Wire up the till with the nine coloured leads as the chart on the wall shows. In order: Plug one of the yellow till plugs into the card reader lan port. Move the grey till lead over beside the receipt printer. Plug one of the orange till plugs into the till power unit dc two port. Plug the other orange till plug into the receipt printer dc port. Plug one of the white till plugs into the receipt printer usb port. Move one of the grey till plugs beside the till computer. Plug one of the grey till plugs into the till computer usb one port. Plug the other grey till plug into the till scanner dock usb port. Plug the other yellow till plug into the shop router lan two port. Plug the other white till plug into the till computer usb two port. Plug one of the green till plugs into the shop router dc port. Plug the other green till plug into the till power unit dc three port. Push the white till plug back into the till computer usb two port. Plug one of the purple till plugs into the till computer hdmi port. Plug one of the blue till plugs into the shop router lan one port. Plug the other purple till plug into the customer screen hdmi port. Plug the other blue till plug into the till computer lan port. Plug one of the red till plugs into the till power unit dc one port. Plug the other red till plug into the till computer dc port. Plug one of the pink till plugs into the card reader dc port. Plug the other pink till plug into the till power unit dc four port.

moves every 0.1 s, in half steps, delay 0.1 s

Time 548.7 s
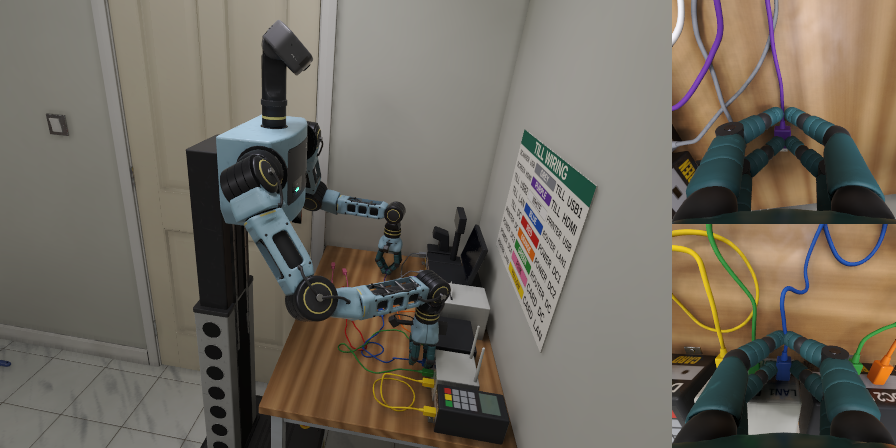C525 R568691457501600499509501600000t519496631i519505631m481513631r481486630e498628429 L560695580498600495406500534000t519507631i519493631m481494631r481509632e488636603

Lt500489494i500518490m500516491r500481490
Lt500494496i500511494m500509495r500488494
Lt500499499i500503498m500502499r500496498
Lt500498499i500504498m500502499r500496498
L504502499t500499499i500503498m500501499r500497498
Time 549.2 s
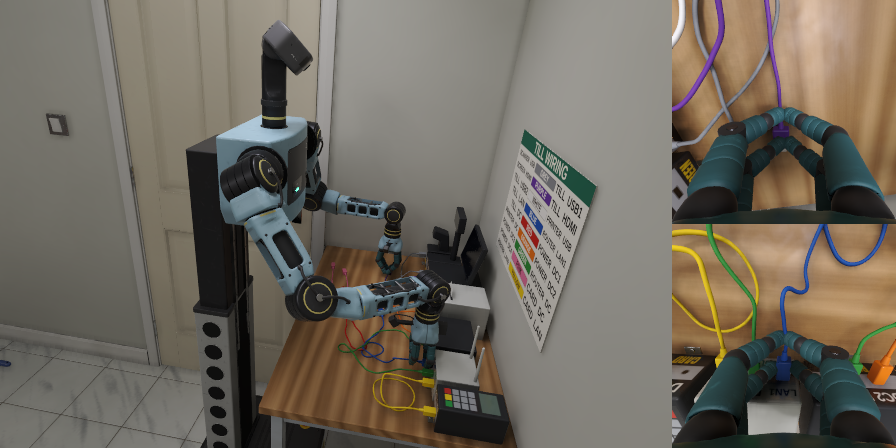C525 R568691457501600499509501600000t519496631i519505631m481513631r481486630e498628429 L560695580499600495406500534000t519506630i519494631m481495630r481507631e488636602

L506506498t500504500i500498500m500496500r500502499
L508508497503500501500t500509501i500492501m500491501r500507500
L506508498t500509501i500490501m500489501r500509500
L504508499504500499500m500488502
L503510498504500499500i500496500m500488502r500504500
L502512499506500498500m500489503r500501500
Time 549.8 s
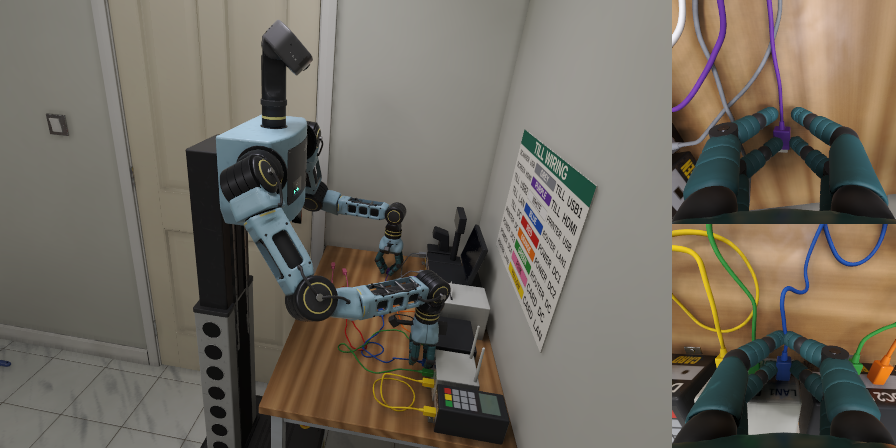C525 R568691457501600499509501600000t519496631i519505631m481513631r481486630e498628429 L561695580499600497406500534015t519516631i519484631m481489629r481516631e489636602

L502514499506500498500m500490503
L502512499
L502510499503500501500m500498502
Lm500501501
Lm500503500
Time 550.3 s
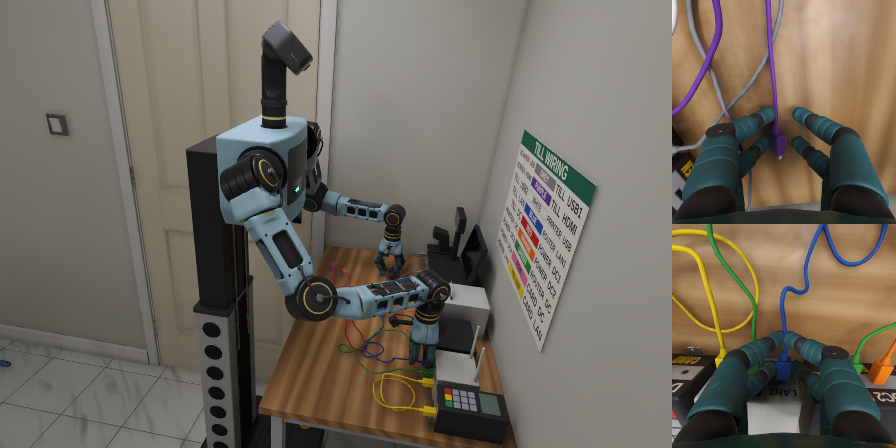C525 R568691457501600499509501600000t519496631i519505631m481513631r481486630e498628429 L561697579501600500406500534016t519516631i519484631m481478632r481516631e489636601

L503504501m500505499
Lm500505499
Lm500504499
hold
hold
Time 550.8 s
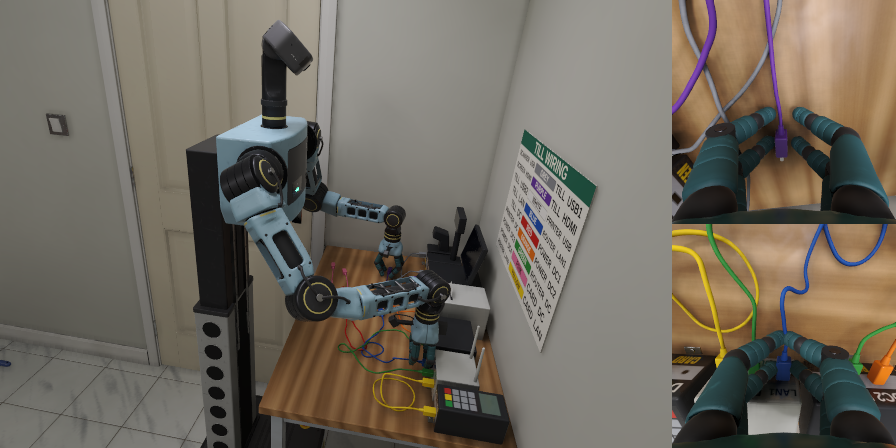C525 R568691457501600499509501600000t519496631i519505631m481513631r481486630e498628429 L561698580500600500406500534016t519516631i519484631m481483632r481516631e489636601

hold
L503500501510494498500t500502500i500498500m500498500r500502500
L506498501522490492500t500503500i500497500r500503500
L504498499530488491500m500498500
L502498499532490490500
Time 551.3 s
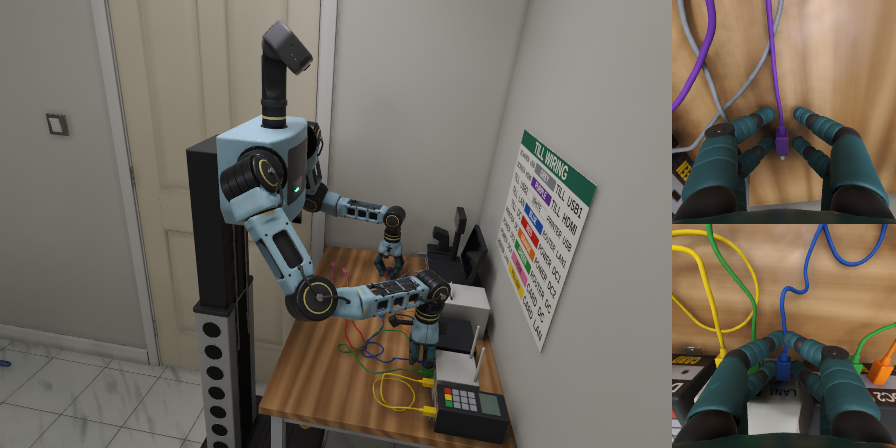C525 R568691457501600499509501600000t519496631i519505631m481513631r481486630e498628429 L561698580502600507405500531020t519518631i519482631m481482631r481518631e489637601

L496498498527488493500
L493498497521484495500
L492498498517480496500
L492496498515478497500
L492496498513476498500
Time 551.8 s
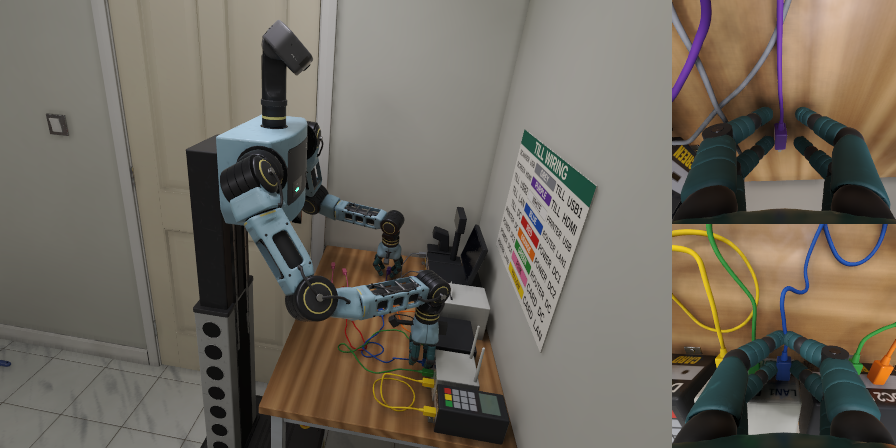C525 R568691457501600499509501600000t519496631i519505631m481513631r481486630e498628429 L560697580505597524402500521022t519519631i519481631m481481631r481519631e488638598

L492496498509476499500
L492498498507476500500
L490500500504476499500
L490502500504476499500
L488506501503476501500
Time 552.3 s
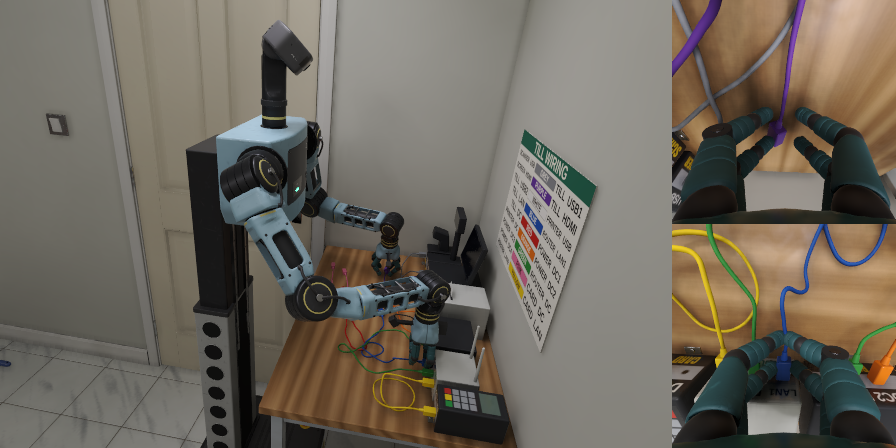C525 R568691457501600499509501600000t519496631i519505631m481513631r481486630e498628429 L557696580502595531400500504022t519519631i519481631m481481631r481519631e488639595

L491506501503476501500
L492506503501478502500
L494506502501482502500
L496506501501486502500m500499500
hold
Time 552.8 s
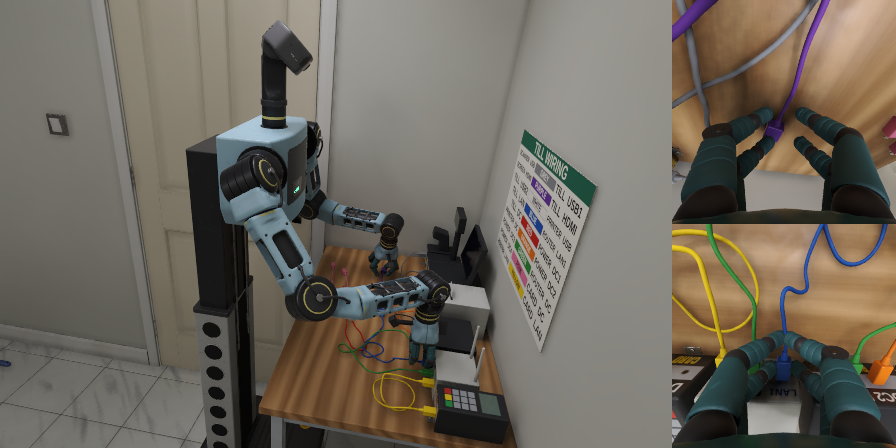C525 R568691457501600499509501600000t519496631i519505631m481513631r481486630e498628429 L555697580497595532401500488022t519519631i519481631m481481631r481519631e487640592

hold
L501504502
hold
L501504502498500501500
hold
hold
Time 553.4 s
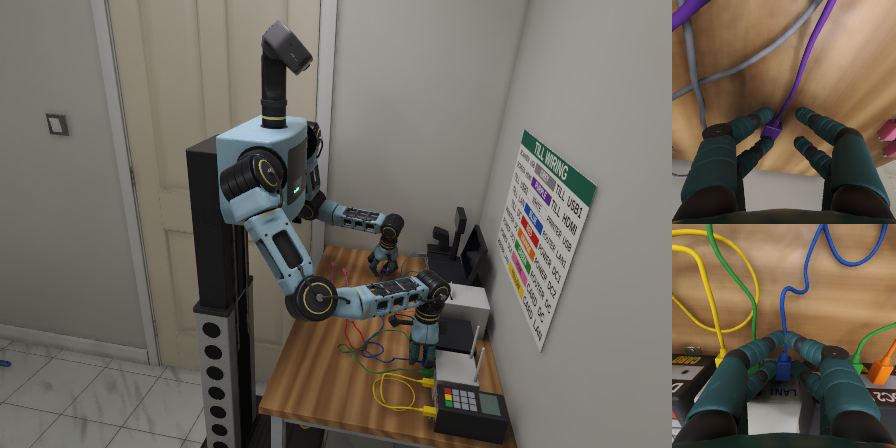C525 R568691457501600499509501600000t519496631i519505631m481513631r481486630e498628429 L554697580496595532401500485022t519519631i519481631m481480631r481519631e487640592

L502504499503500501500
L502506496506498501500
L501506494507498503500m500501500
L503506493507496503500
hold
hold
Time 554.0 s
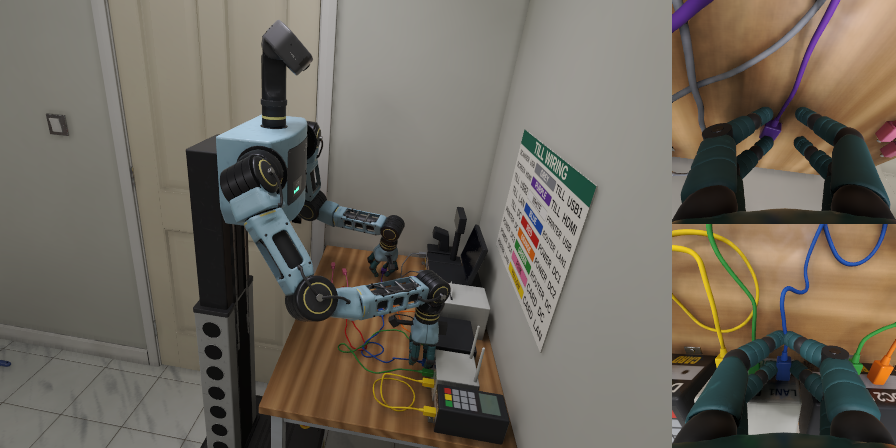C525 R568691457501600499509501600000t519496631i519505631m481513631r481486630e498628429 L554697580495593536401501484022t519519631i519481631m481480631r481519631e488641591

L503504498501500502500
hold
hold
hold
Lt500482496i500514496
